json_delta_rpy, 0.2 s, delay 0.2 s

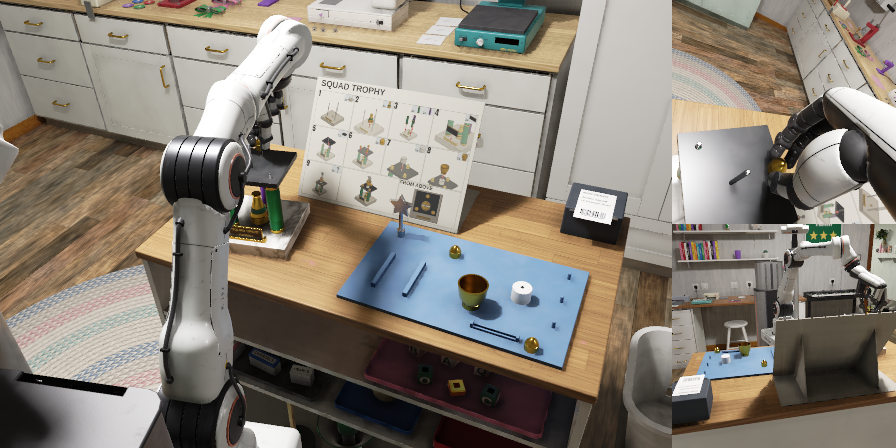R 719 96 990, -1 -1 -100, 73 68 -1, 14, tips 21 48 176, 34 84 178, 8 83 178, -14 61 79, -31 59 72. Base. Camera -438 -347 1650, 78 19 -59, 20 -98 -5

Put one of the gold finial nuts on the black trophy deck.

{"arm": {"position": {"x": 1.1, "y": 0.1, "z": -4.6}, "grip": 0.00}}
